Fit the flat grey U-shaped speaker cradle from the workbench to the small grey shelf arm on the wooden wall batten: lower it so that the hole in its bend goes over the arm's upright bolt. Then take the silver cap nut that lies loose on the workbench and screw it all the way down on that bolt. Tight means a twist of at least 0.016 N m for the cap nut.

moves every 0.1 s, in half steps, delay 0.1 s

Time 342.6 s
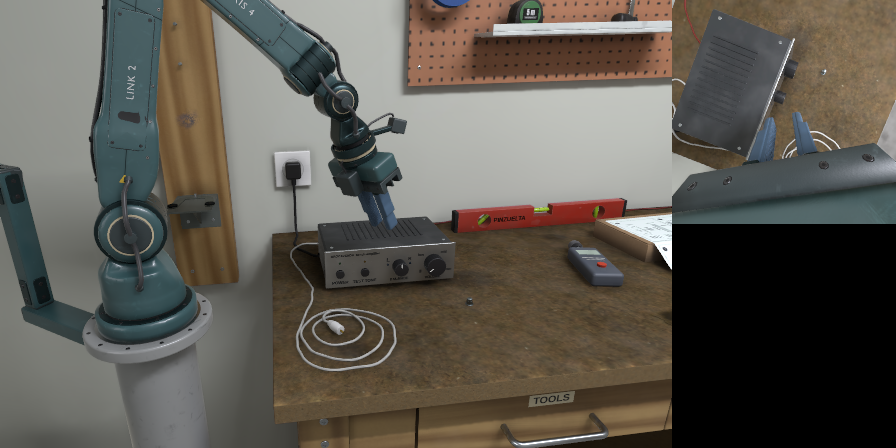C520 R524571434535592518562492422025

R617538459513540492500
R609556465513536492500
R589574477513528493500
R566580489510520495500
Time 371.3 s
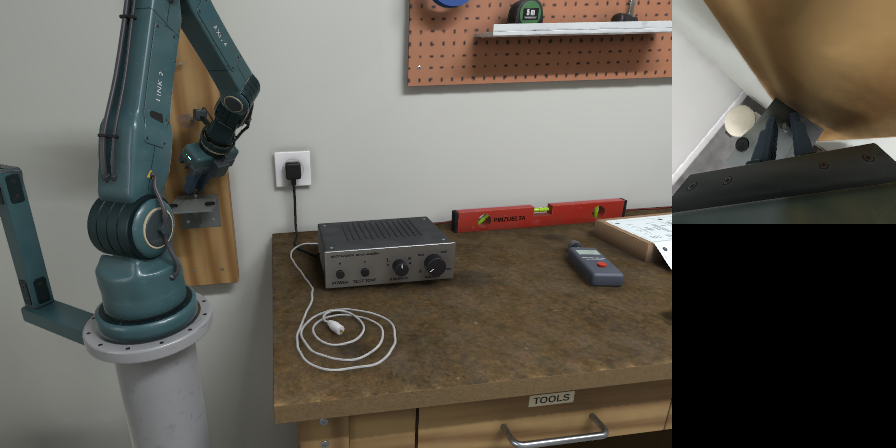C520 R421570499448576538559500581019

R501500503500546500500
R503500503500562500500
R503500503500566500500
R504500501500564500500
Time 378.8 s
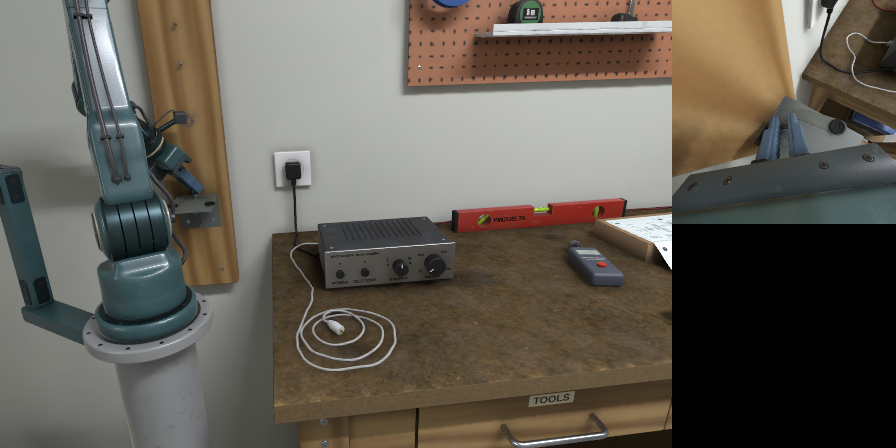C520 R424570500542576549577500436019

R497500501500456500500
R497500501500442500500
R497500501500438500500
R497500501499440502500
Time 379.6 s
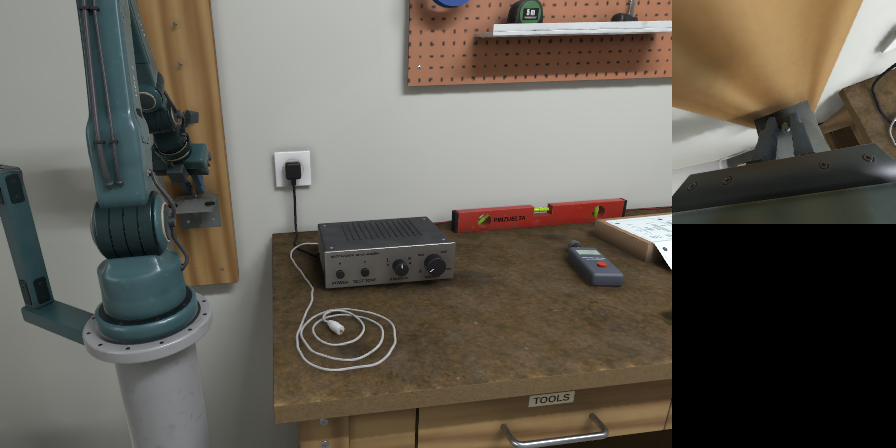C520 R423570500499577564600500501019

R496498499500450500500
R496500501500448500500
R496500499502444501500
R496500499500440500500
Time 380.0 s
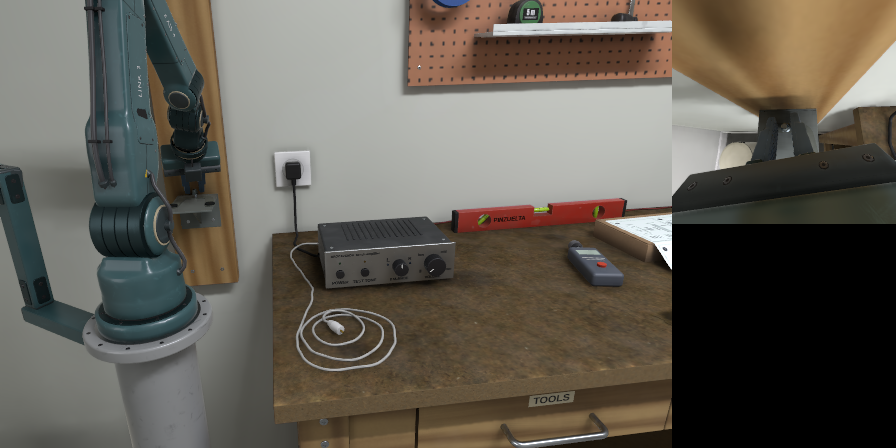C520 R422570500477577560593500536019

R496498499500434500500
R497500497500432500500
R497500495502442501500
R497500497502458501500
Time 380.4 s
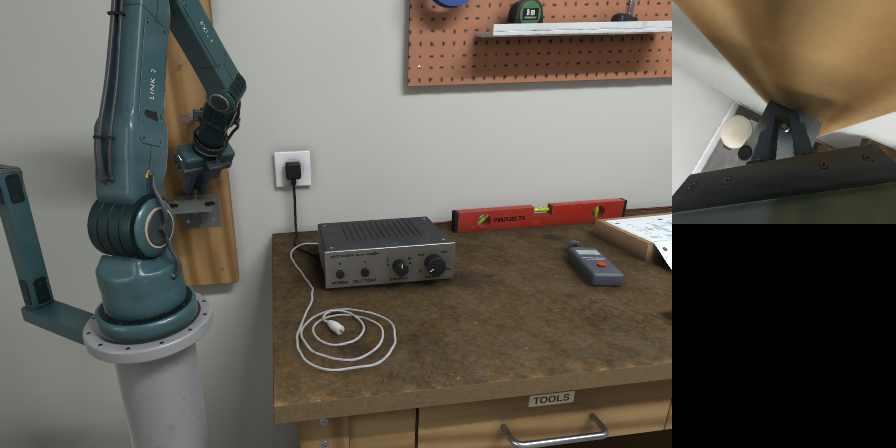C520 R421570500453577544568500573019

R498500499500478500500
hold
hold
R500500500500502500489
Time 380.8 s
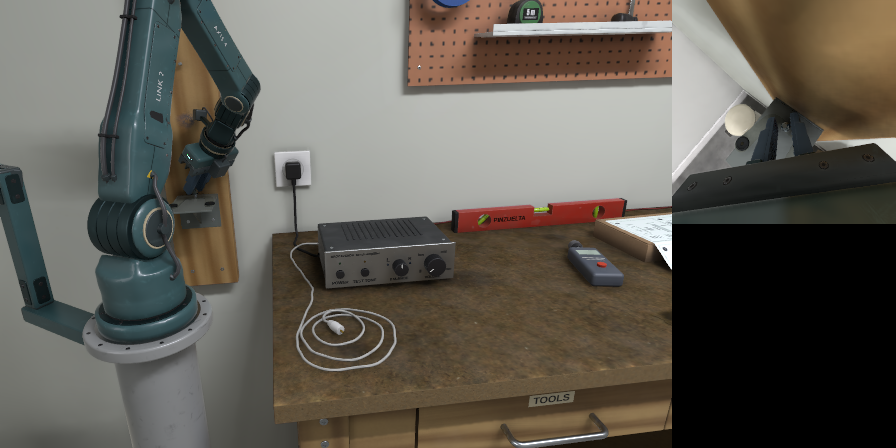C520 R421570499447576537557500582019

R500500500500504500500
R500500500500514500500
R499500502500526500500
R501500503500548500500
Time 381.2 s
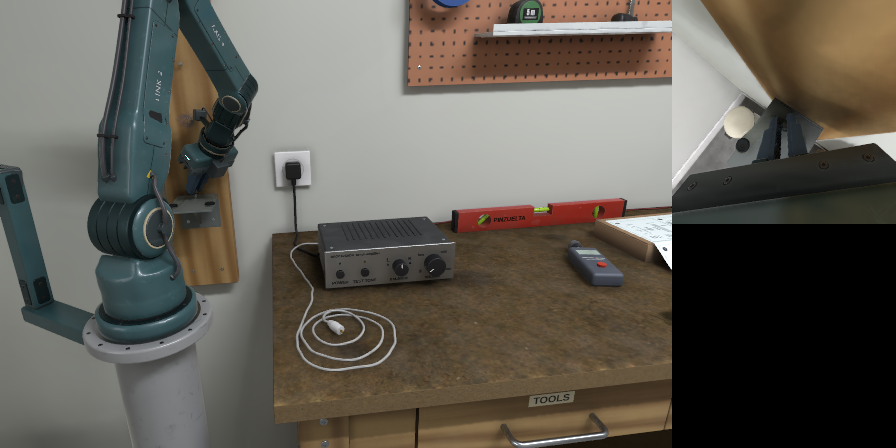C520 R421570499450576540562500578010

R503500503500564500500
R503500503500566500500
R503500503500562500500
R504500501500556500500
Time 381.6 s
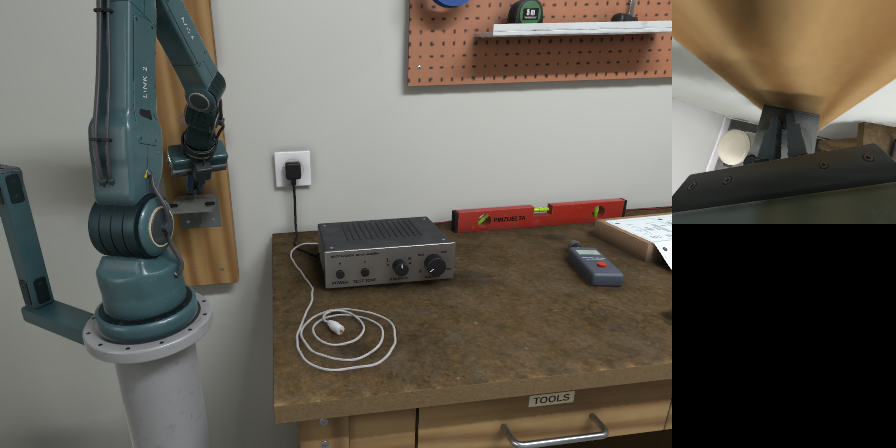C520 R422570500471576557589499546010

R504502501499552502500
R502502501497550501500
R502502501497548501500
R502502501499548502500
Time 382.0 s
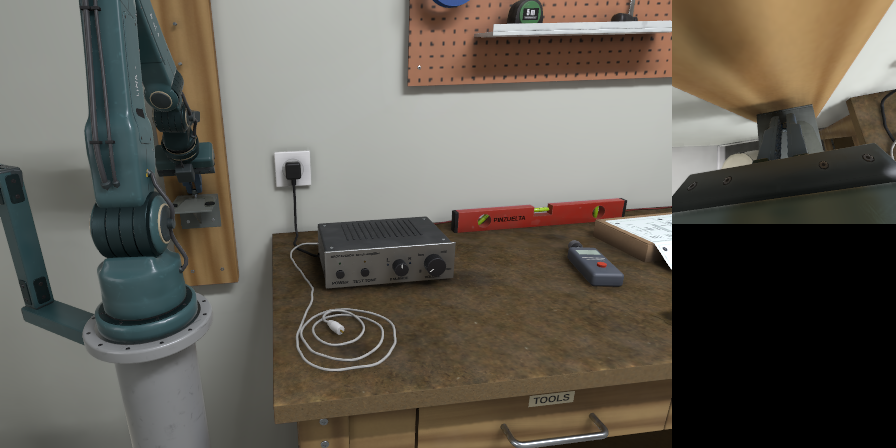C520 R423570500494577564599499510010

R502502501499550502500
R504502501499552502500
R504502499499556502500
R504502499499562502500
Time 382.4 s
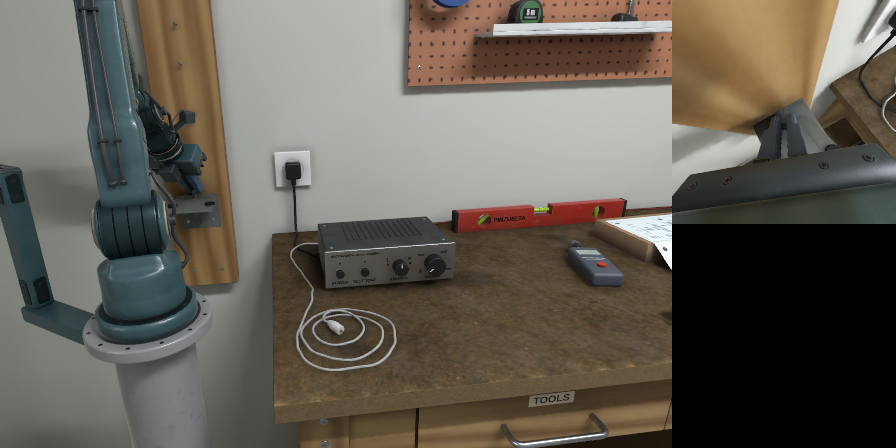C520 R423570500517576562597499475010

R503502499500564500500
R503502499502554501500
R503502499501538503500
R500502500499520502500
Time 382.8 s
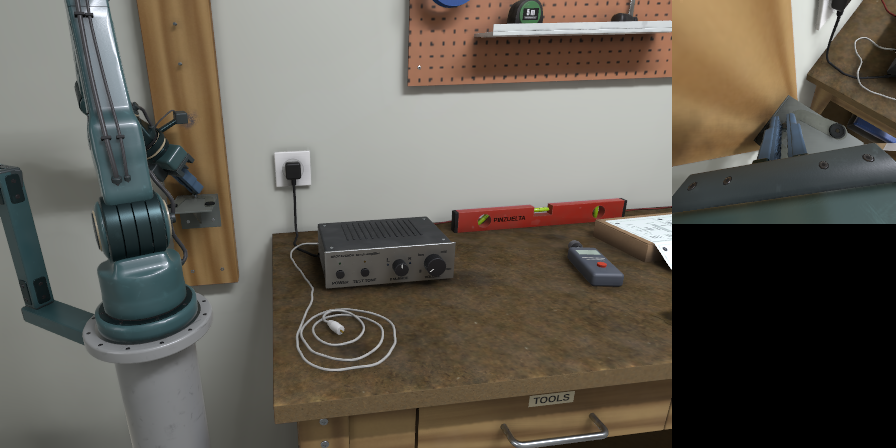C520 R424570500540576551579500439010

hold
hold
R500502500499500502510
R500502500499496502500
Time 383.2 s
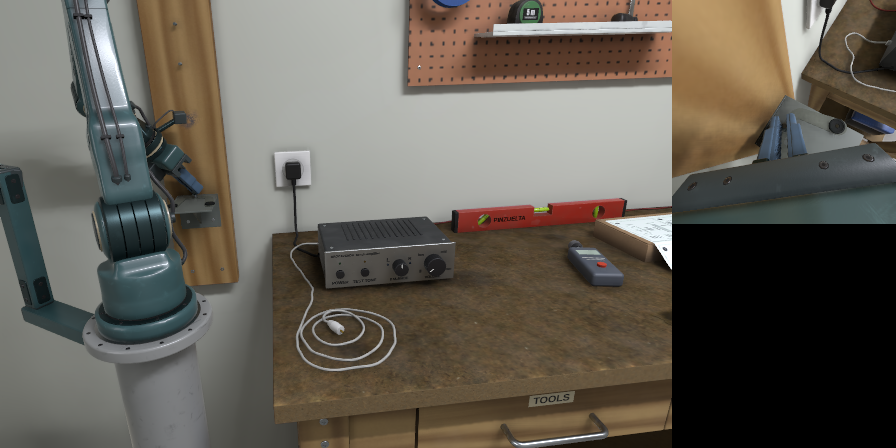C520 R424570500543576548575500434010

R497502501500486500500
R499500502500474500500
R499500502500456500500
R497498501500442500500
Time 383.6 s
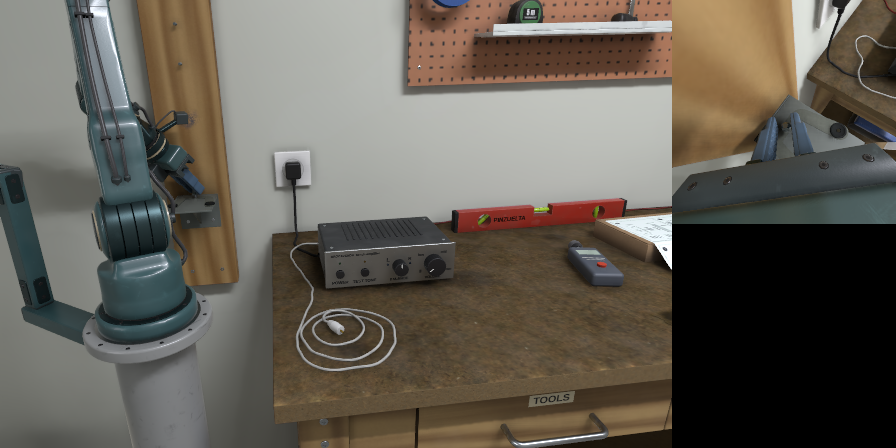C520 R424570500536577553583500444020

R496500501500438500500
R496500501500440500500
R496500501500446500500
R497498501500448500500
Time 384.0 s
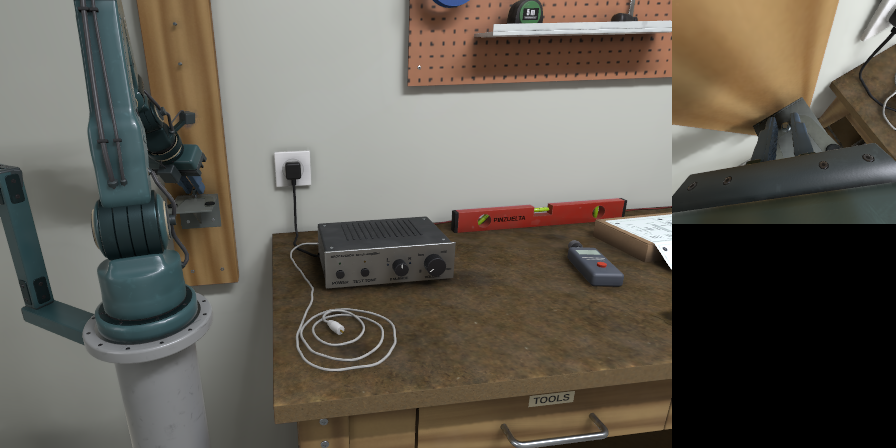C520 R423571500511577563599499484020

R498498499500450500500
R498500499500452500500
R496500499500450500500
R496500501500448500500
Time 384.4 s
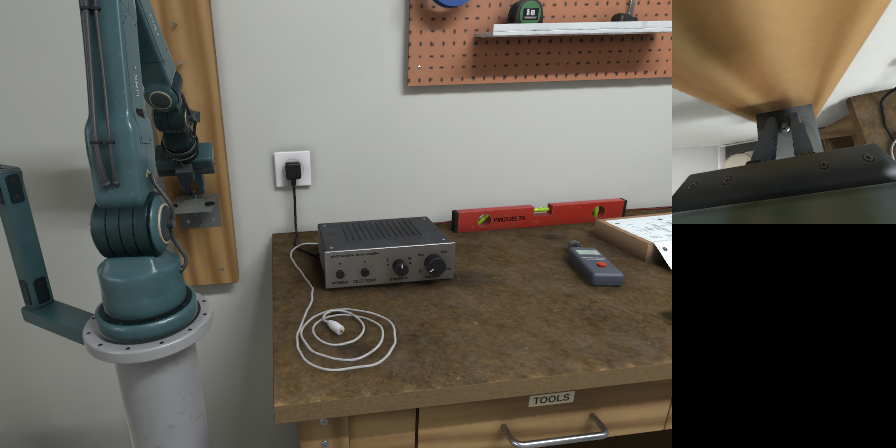C520 R422570500489577563598499518020

R496500501500446500500
R496500499500440500500
R495500496500434500500
R495500496500432500500
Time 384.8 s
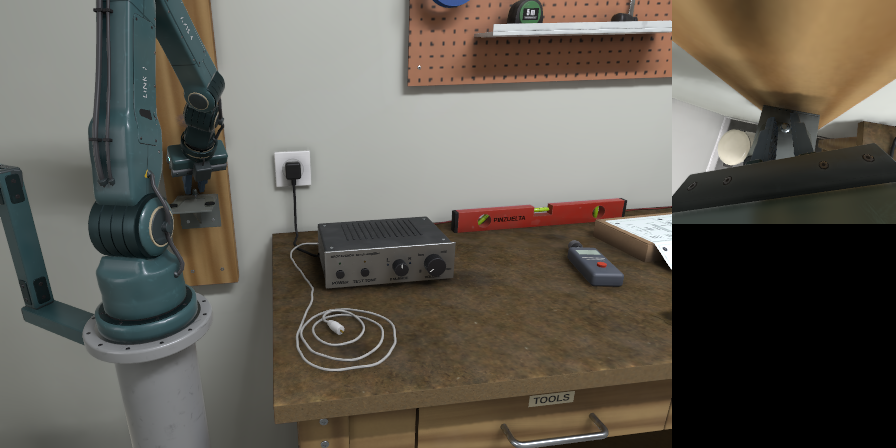C520 R422570500465577554584500555020

R497500497500442500500
R499500497500458500500
R499500497500478500500
hold
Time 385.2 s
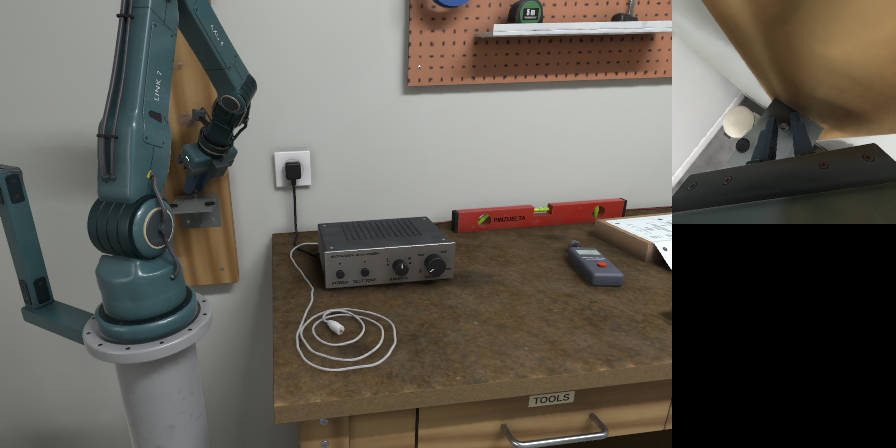C520 R421570499448577538559500581020

hold
hold
R501500503499500502489
R501500503499502502500
R501500503500514500500
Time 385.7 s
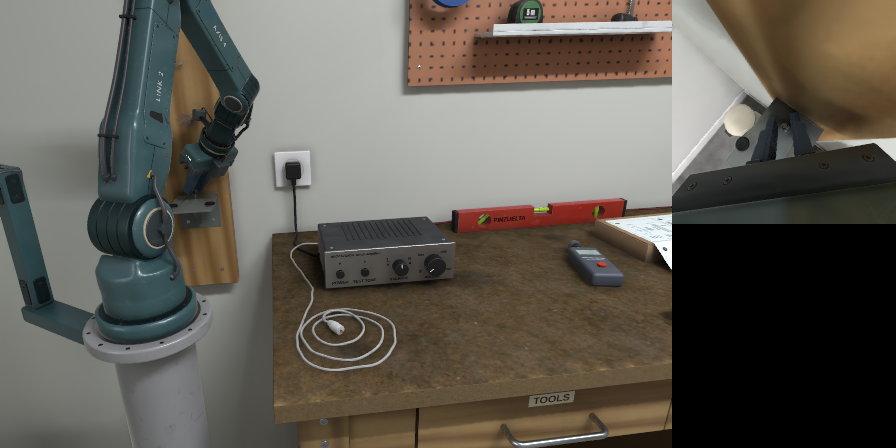C520 R421570499447577537558500582020

R500500500500528500500
R501500503500548500500
R503500503500562500500
R503500503500566500500
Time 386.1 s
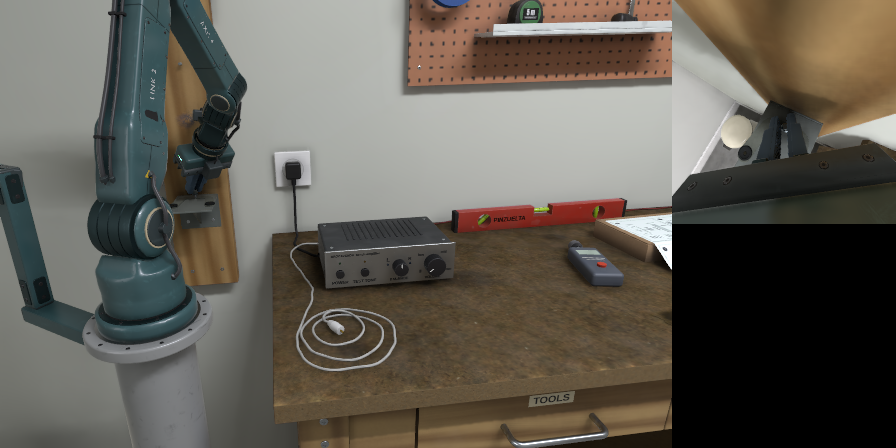C520 R421570500458576549576500565010

R504500501500564500497
R504502501498556499500
R504502501497552501500
R504502501497550501500
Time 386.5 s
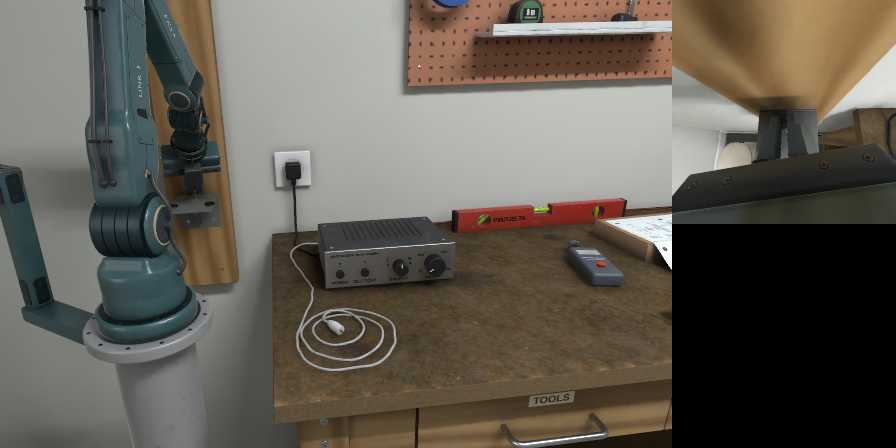C520 R422570500483577562596499528010

R504502501499548502500
R504502501499548502500
R504502499499550502500
R503502499500554500500
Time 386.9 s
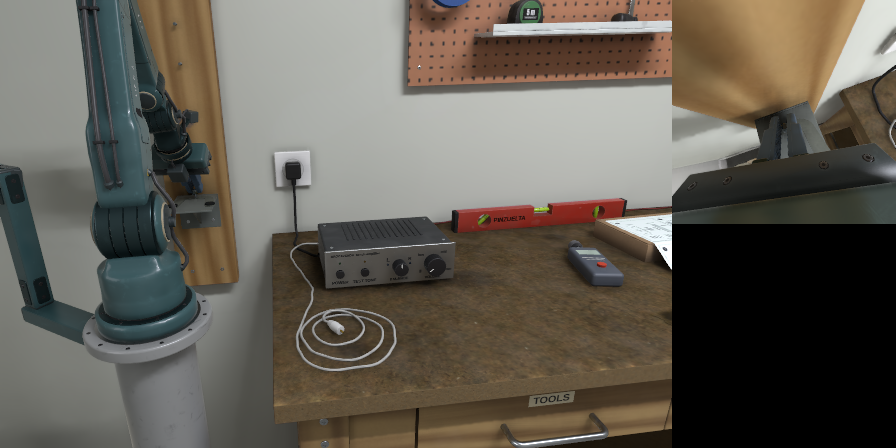C520 R423570500504577564600500493010

R503502499500556500500
R504502499499562502500
R503502499499564502500
R503502499499554502500
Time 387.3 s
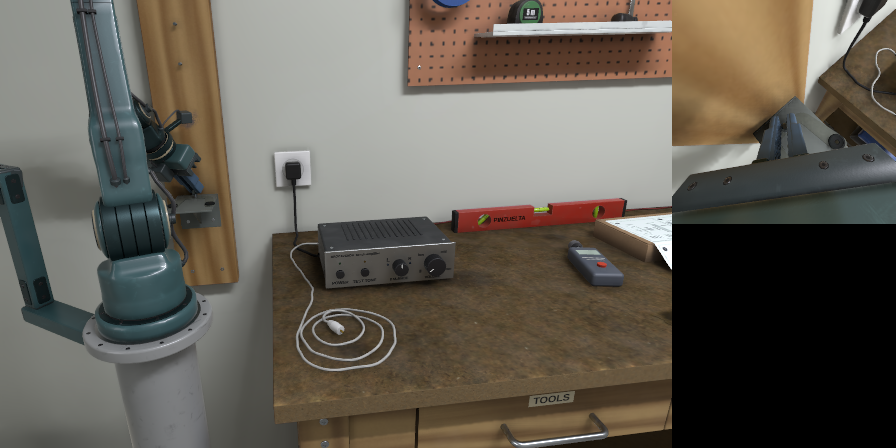C520 R424570500530576557589499454010

R503502499501538503500
R500502500501520503500
R500502500
hold
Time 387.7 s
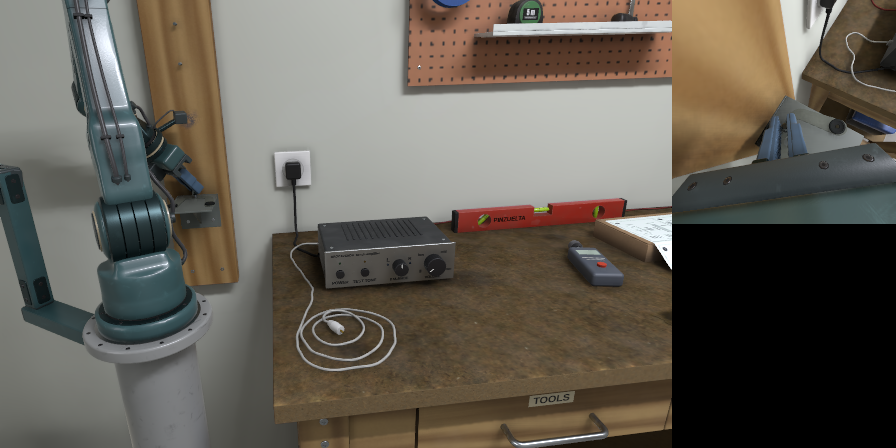C520 R424570500543576549575500434010

hold
R500502500500498500509
R500502500500496500500
R497502501500486500500
R499502502499474502500
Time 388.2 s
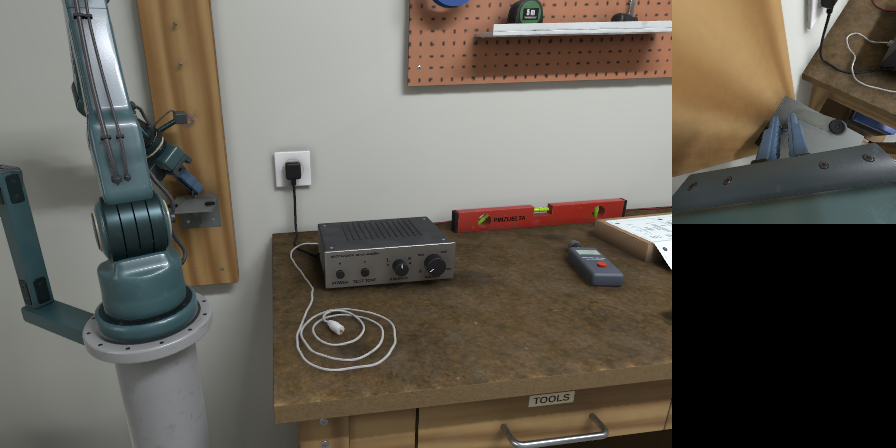C520 R424570500542576550577500436019

R499500502499456502500
R497498501500442500500
R496498501500436500500
R496500501500440500500
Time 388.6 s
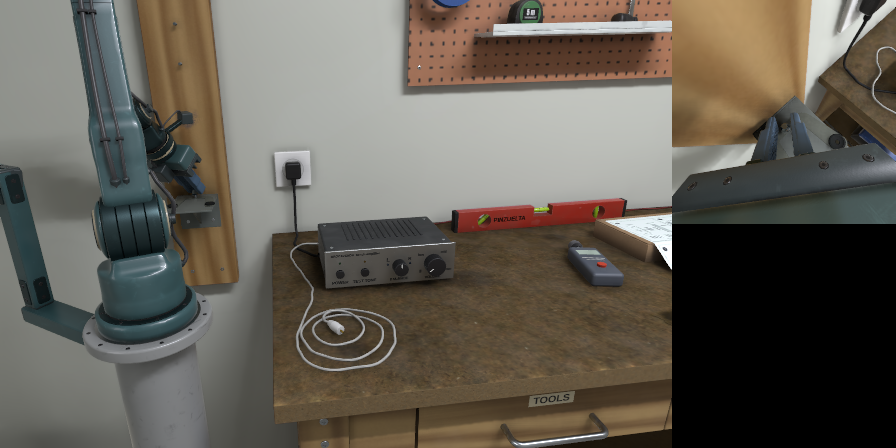C520 R423570500523577560593500464019

R497500501500444500500
R497500501500448500500
R496500501500452500500
R496500501500452500500
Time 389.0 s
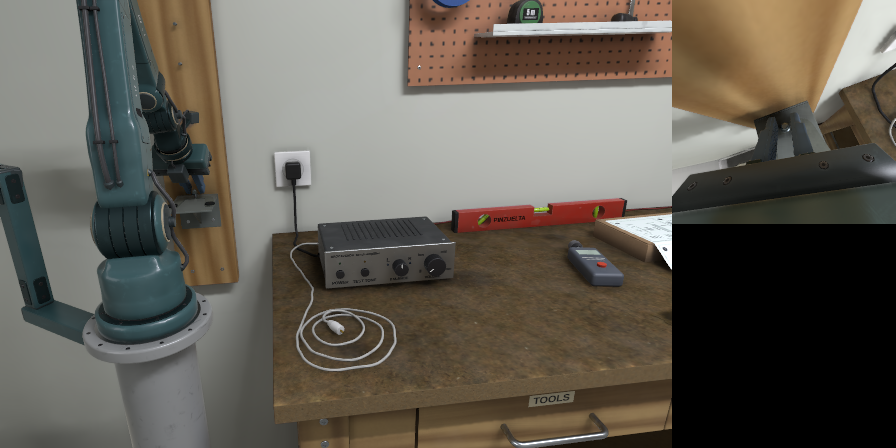C520 R423571500499577564600500502019

R496500499500450500500
R496500499500448500500
R496498499500446500500
R496500499500440500500
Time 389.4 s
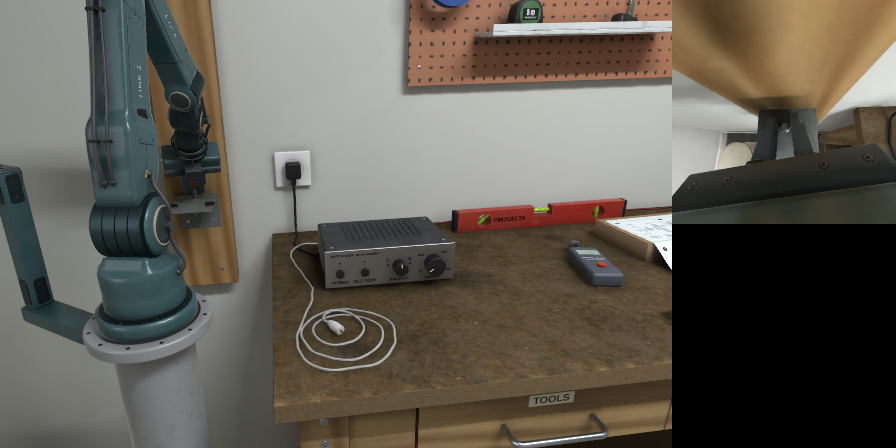C520 R422571500477577560593500536019

R496500499502434501500
R497500497502432501500
R497500497500442500500
R497500497500458500500
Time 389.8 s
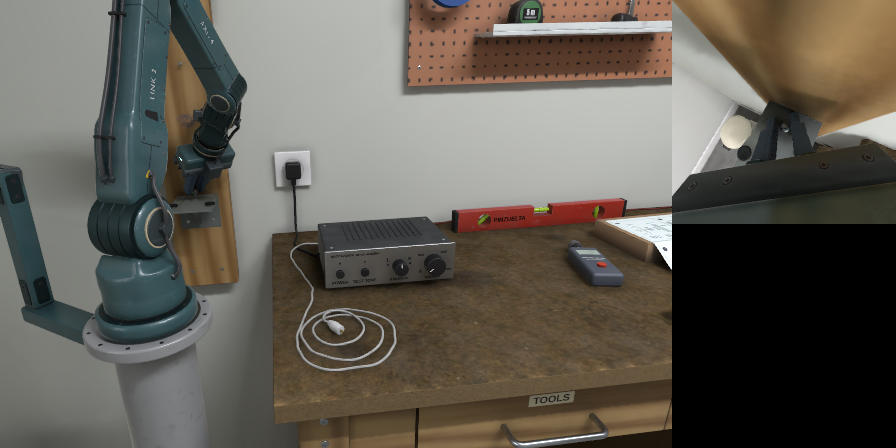C520 R422570500453576544568500573019

R498500499500478500500
hold
R500500500
hold
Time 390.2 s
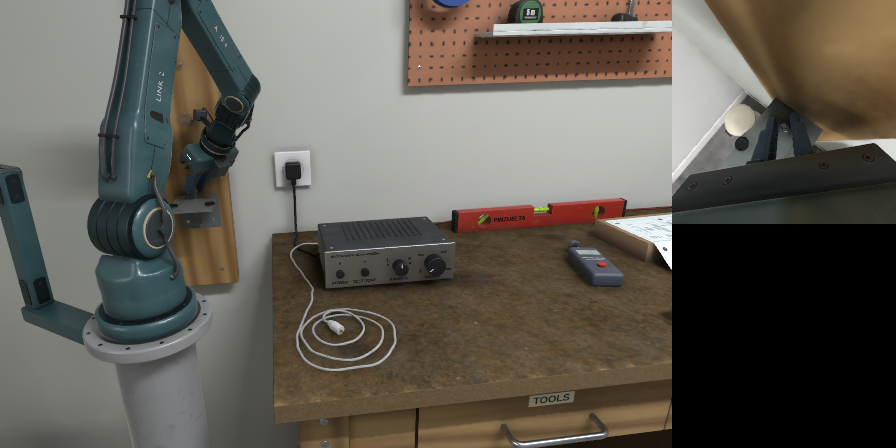C520 R421570499447577537557500582019

hold
R500500500500500500489
R498500499500502500500
R500500500500514500500
R500500500500528500500
R501500503500548500500
R503500503500562500500
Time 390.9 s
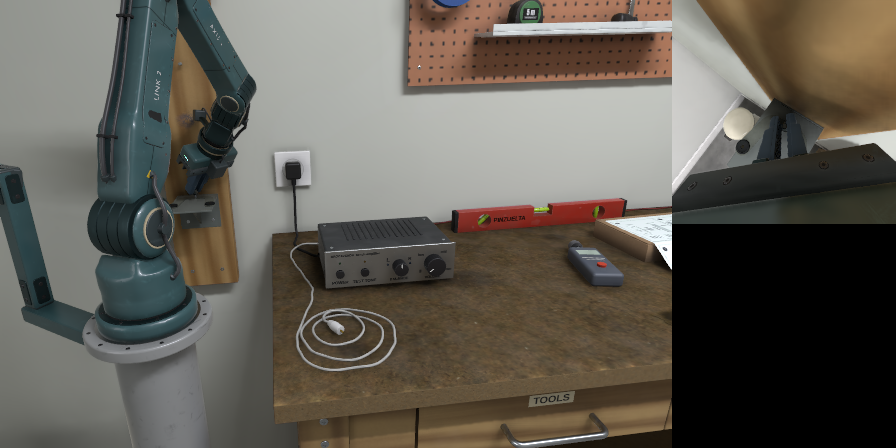C520 R421570500451577542565500576010

R503500503500566500500
R503500503500564500500
R504500501500558500500
R504500501499552502500
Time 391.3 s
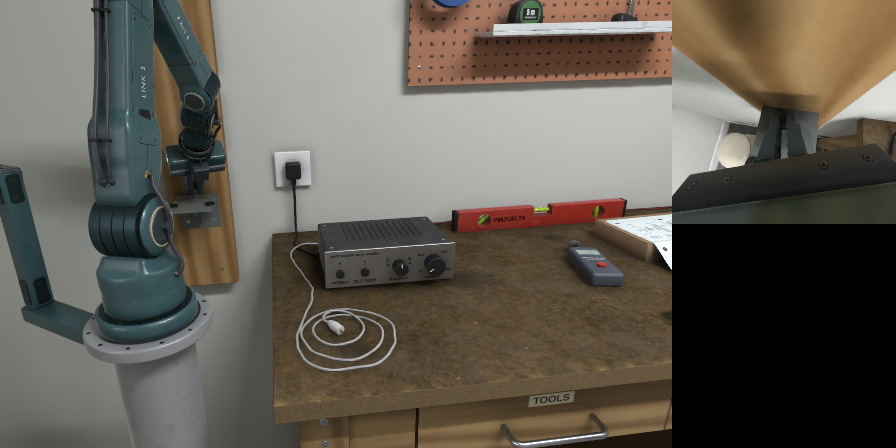C520 R422570500474577559591499541009

R502500501499550502500
R504500501497548501500
R504500501497548501500
R504502501499550502500
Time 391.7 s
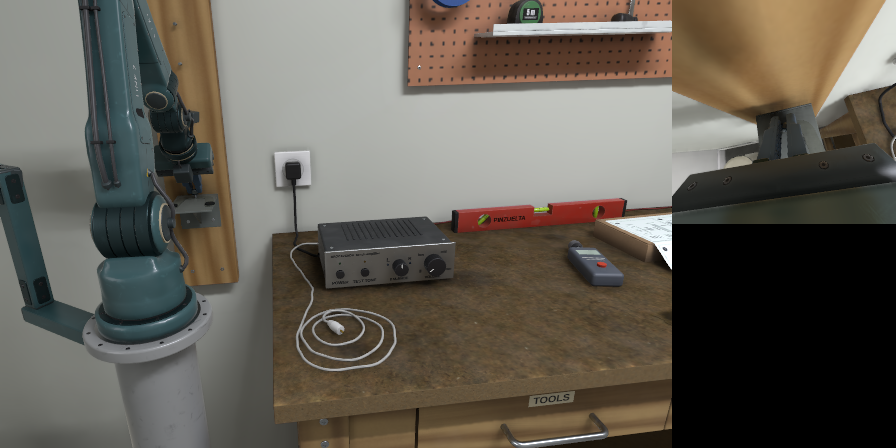C520 R423570500497577564600499506009

R504502501500552500500
R504500499500556500500
R504500499501562503500
R504500499501564503500
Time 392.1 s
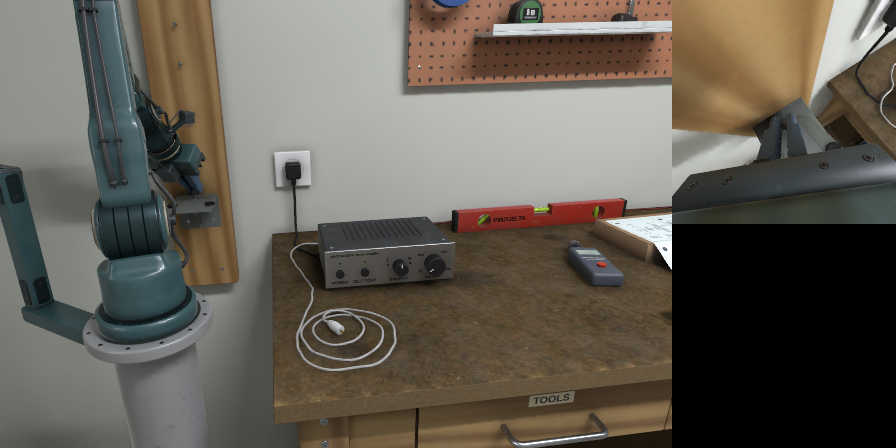C520 R423570500520577561595499470009

R503502499502554501500
R503500499500538500500
R500502500500520500500
hold
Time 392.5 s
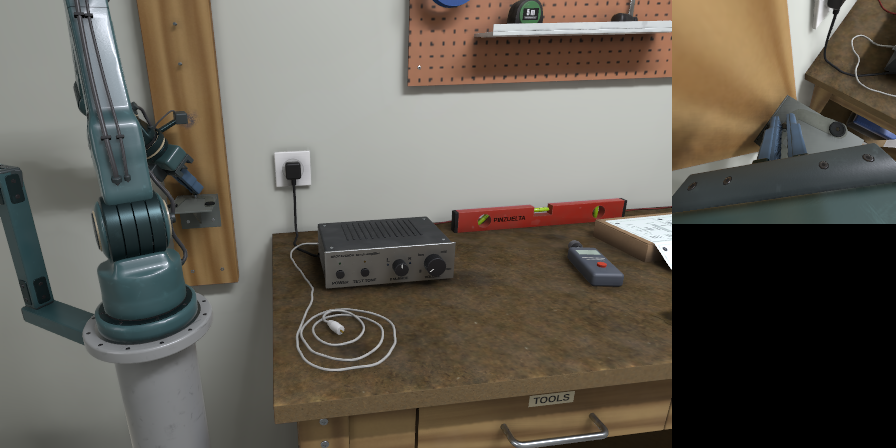C520 R424570500541576550577500437009

hold
R500502500499498502510
R500502500499496502500
R499502502500486500500
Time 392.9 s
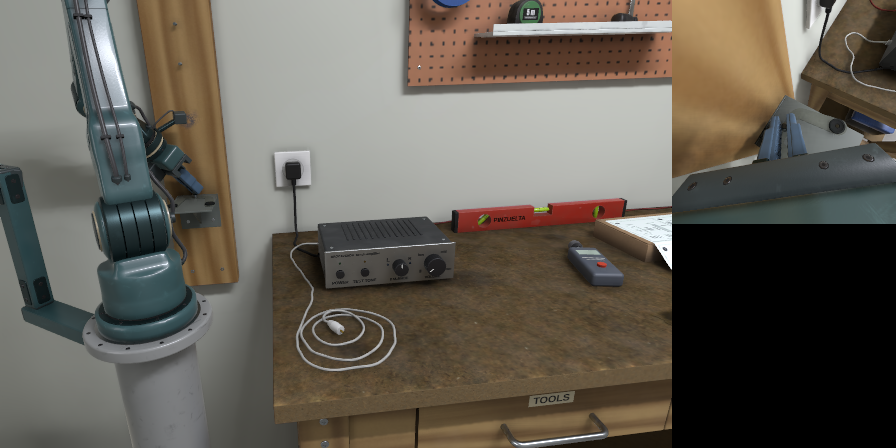C520 R424570500543576548575500434009

R497500501500474500500
R497500501500456500500
R497500501500442500500
R497500501500436500500
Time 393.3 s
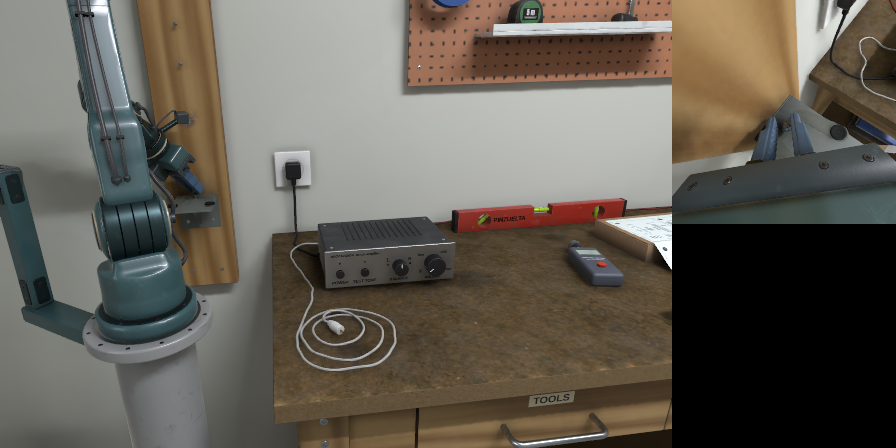C520 R424570500533577555586500448019

R496500501500440500500
R496500501500444500500
R496500501500448500500
R498498499500450500500
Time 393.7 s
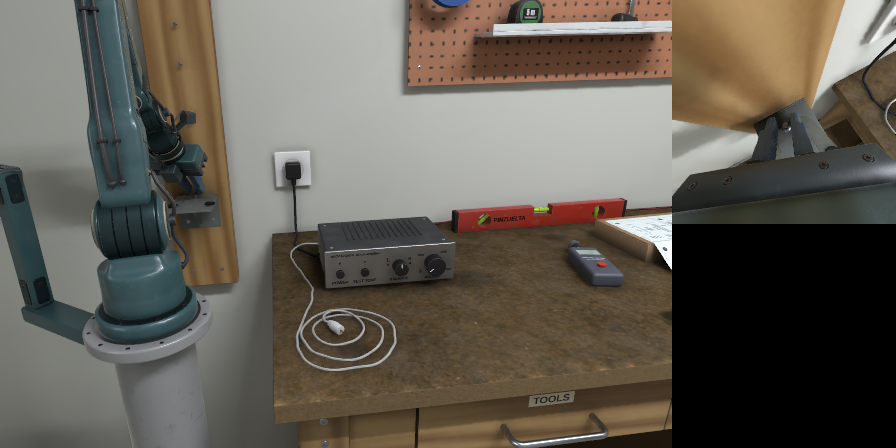C520 R423571500508577564599499488019

R498500499500452500500
R498500499500450500500
R496500501499448502500
R496498501500444500500
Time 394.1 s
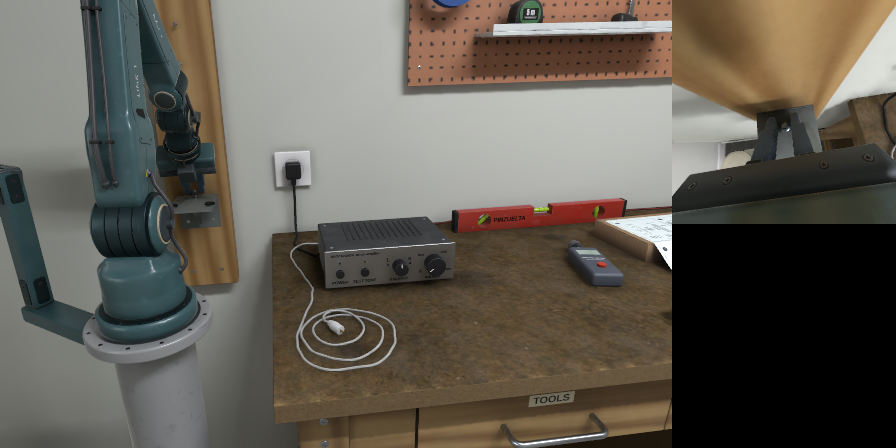C520 R422571500486577563597500522019

R496500499500440500500
R495500496500434500500
R495500496500432500500
R497500497502442501500
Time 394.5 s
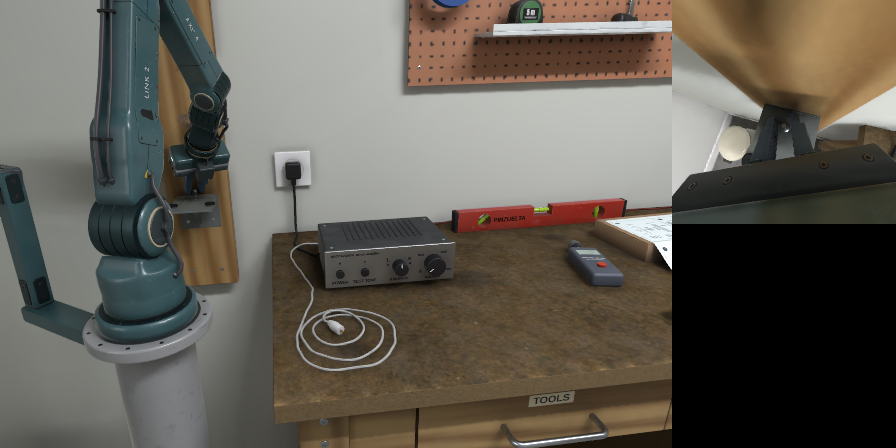C520 R422570500462577551580500560019

R499500497502458501500
R499500497500478500500
hold
hold
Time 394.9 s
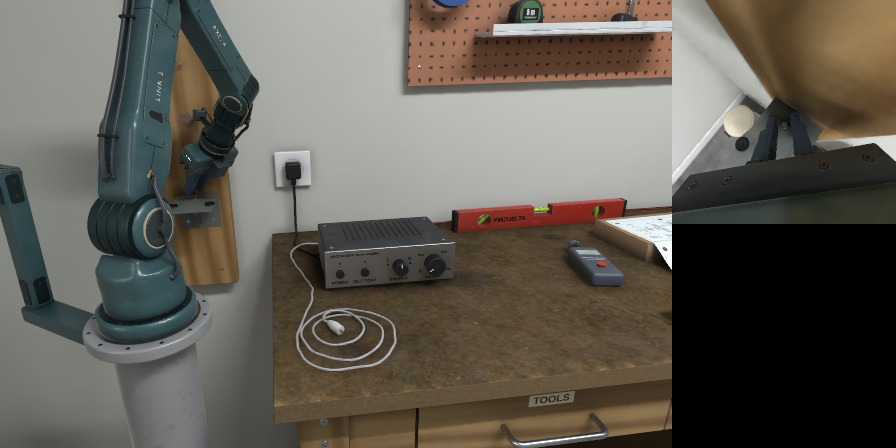C520 R421570499448577537558500582019

R499500502500500500489
R499500502500504500500
R499500502500514500500
R502500501500528500500
R501500503500548500500
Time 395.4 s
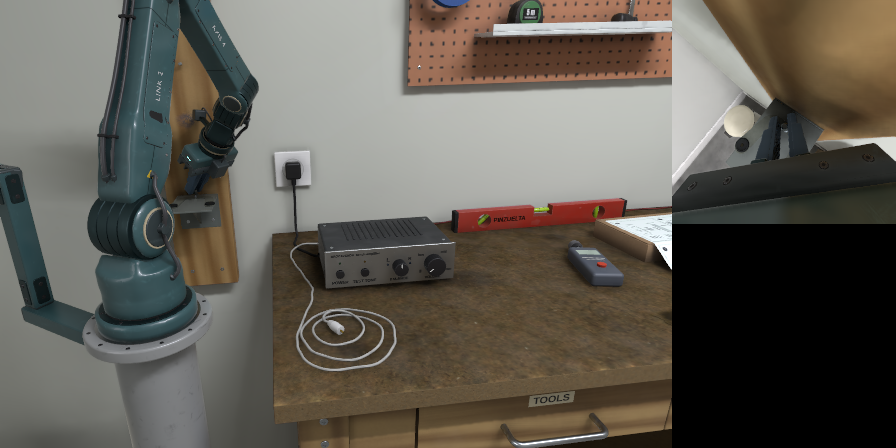C520 R421570499449577539560500580011

R503500503500562500500
R503500503499566502497
R503500503499562502505
R504502501497556501500
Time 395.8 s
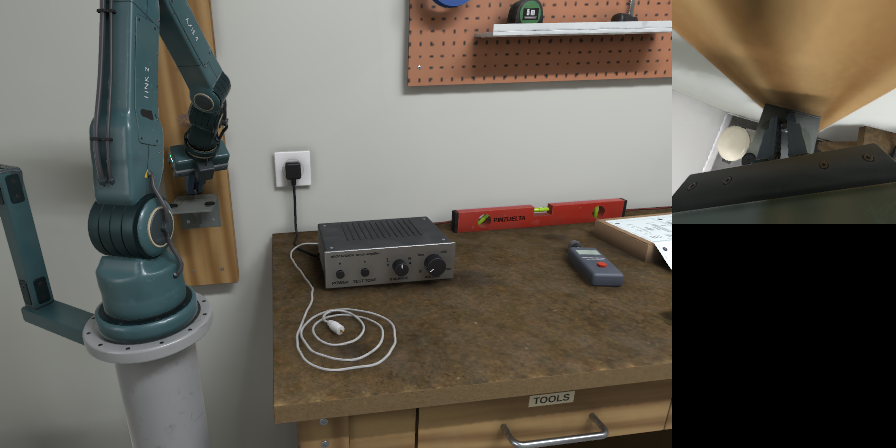C520 R422570500468576556586499550010

R504502501497552501500
R504502501499550502500
R502502501500548500500
R502502501500548500500
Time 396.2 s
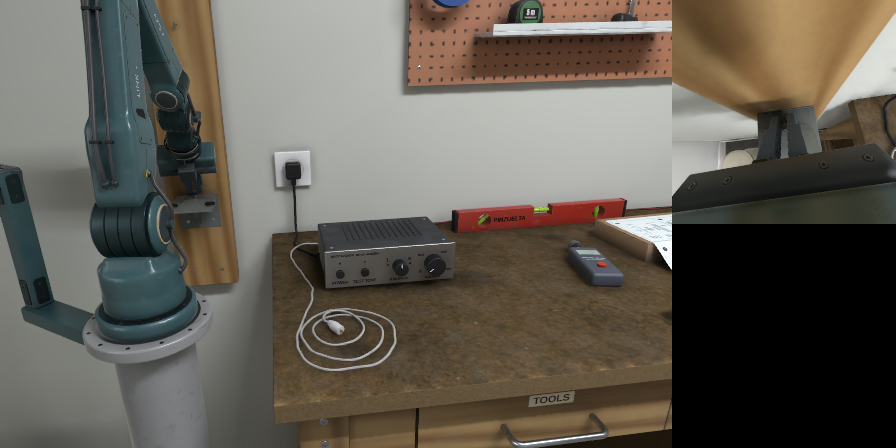C520 R422570500491577564599500515010

R504502501499550502500
R504502501499552502500
R504502499499556502500
R504502499499562502500
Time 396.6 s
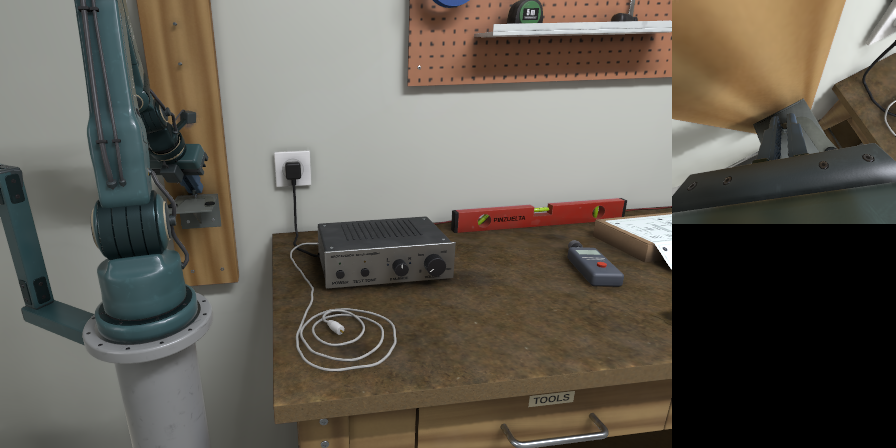C520 R423570500513577563598499480010

R504502499499564502500
R503502499502554501500
R503502499502540501500
R500502500502520501500
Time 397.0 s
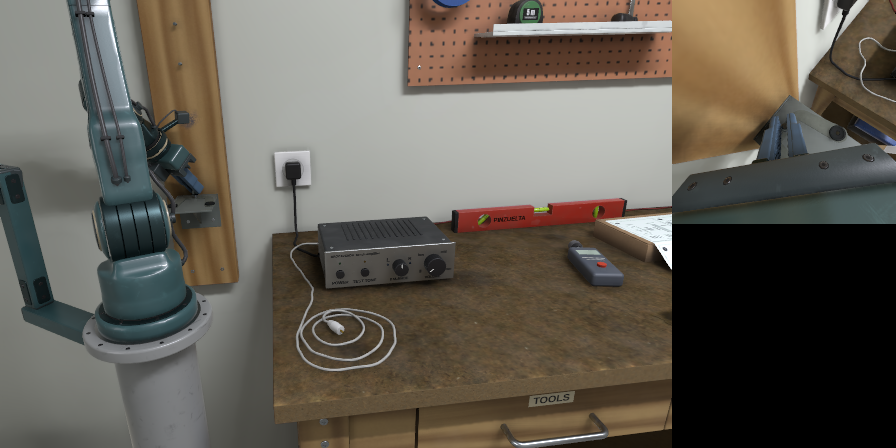C520 R424570500538577552581499441010

R500502500499506502500
hold
hold
R500502500500500500510
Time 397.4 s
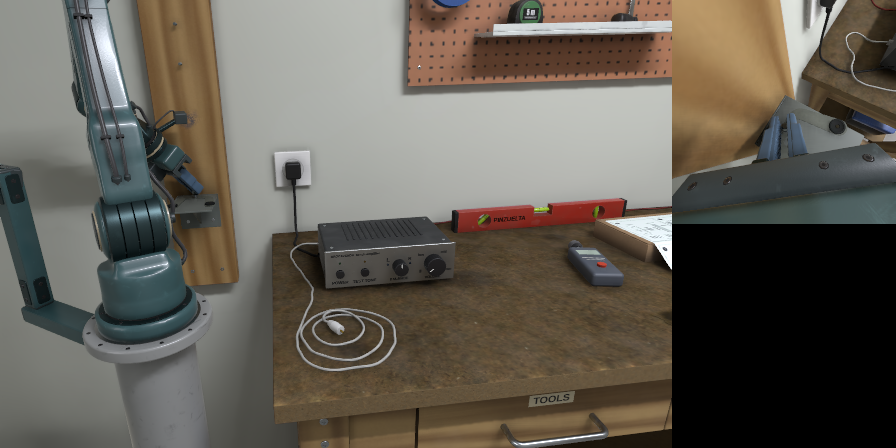C520 R424570500542576549575500434010

R499502502500498500509
R499502502500488500500
R499502502499474502500
R497502501500454500500
R497500501500440500500
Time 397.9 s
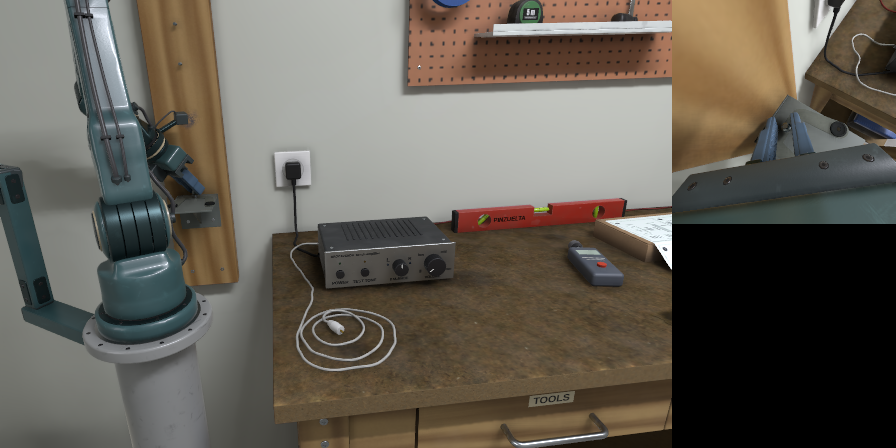C520 R424571500538577552581500441019

R497498501500438500500
R496498501500442500500
R496500501500444500500
R496500501500448500500
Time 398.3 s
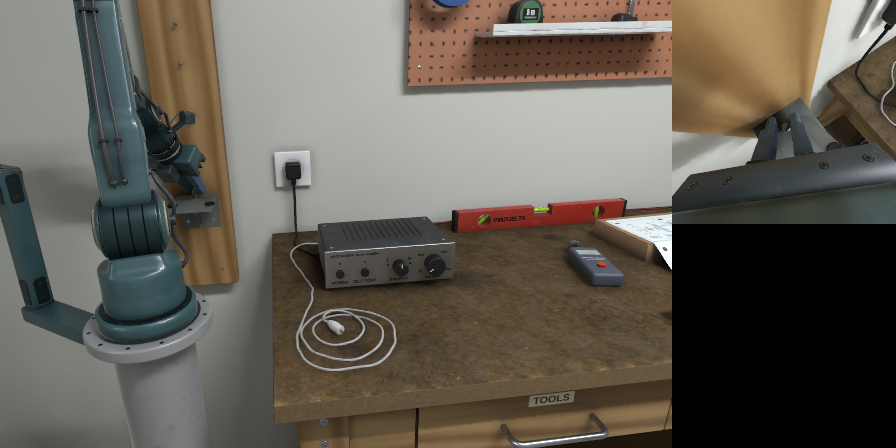C520 R423571500514577563598500479019

R498500499500450500500
R497500501500450500500
R496500499500450500500
R496498499500450500500
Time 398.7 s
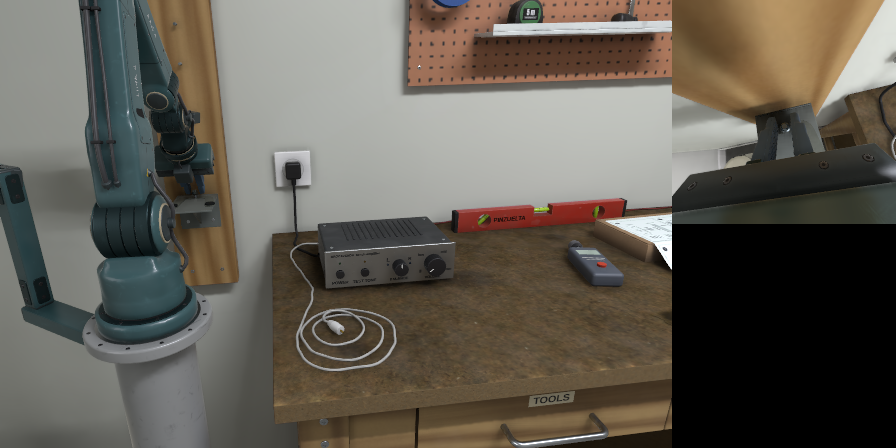C520 R423571500491577564599500514019

R496498499500446500500
R496500499500440500500
R494500498500434500500
R495500496500432500500
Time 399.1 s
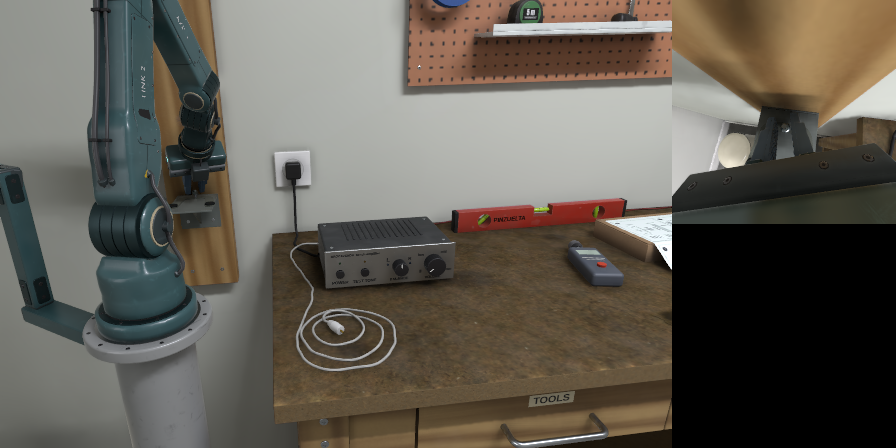C520 R422571500468577555587500550019

R497500497500442500500
R499500497500458500500
R498500499500478500500
hold
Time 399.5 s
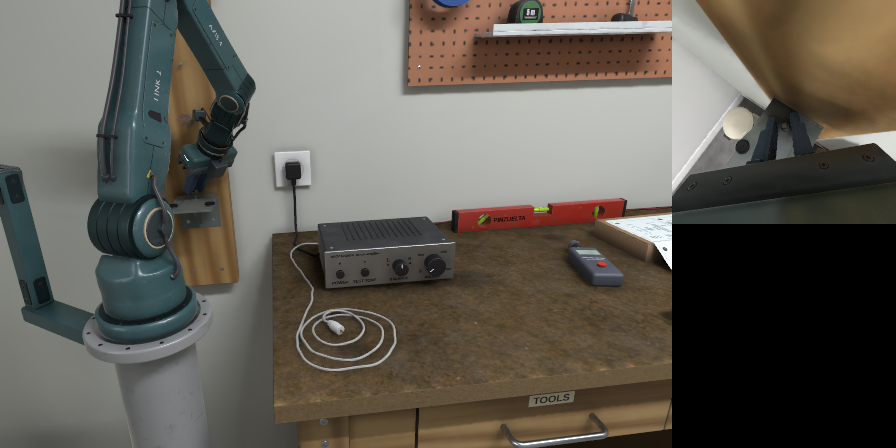C520 R421570499449577539560500580019

hold
hold
R500500500500502500489
R500500500500504500500
R500500500500514500500
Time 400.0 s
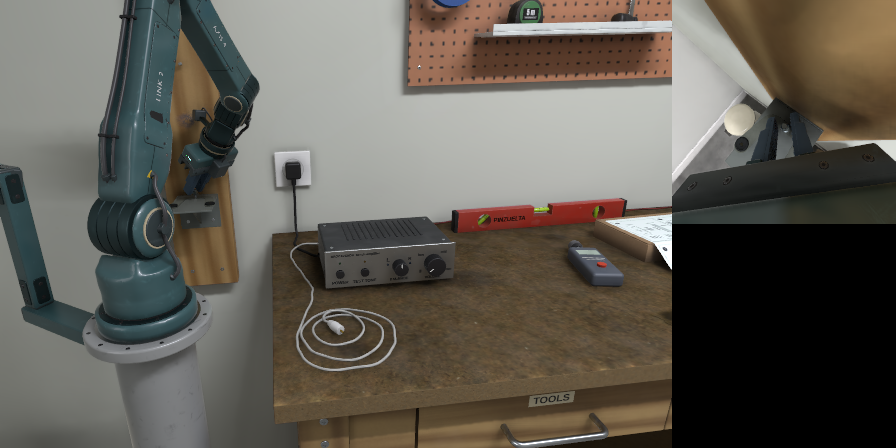C520 R421570500448577537558500582019

R502500501500526500500
R503500503500546500500
R503500503499562502500
R503500503500566500500
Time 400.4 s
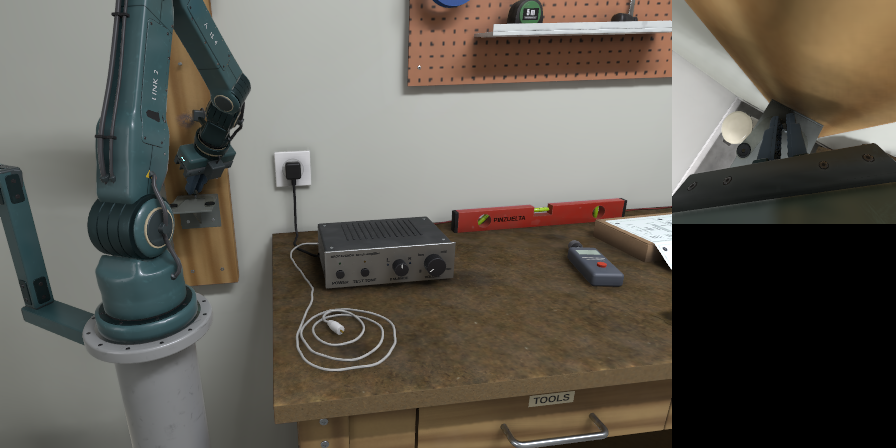C520 R421571500455577546572500570010

R504500501500562500500
R504500501499556502500
R504502501499554502500
R504502499499550502500
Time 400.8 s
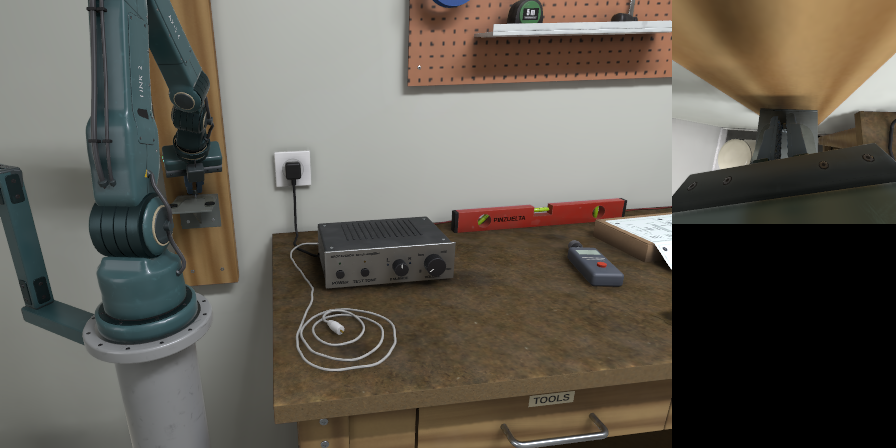C520 R422571500480576561595500532010

R504502501497548501500
R504502499497548501500
R504502499500550500500
R504502499500552500500
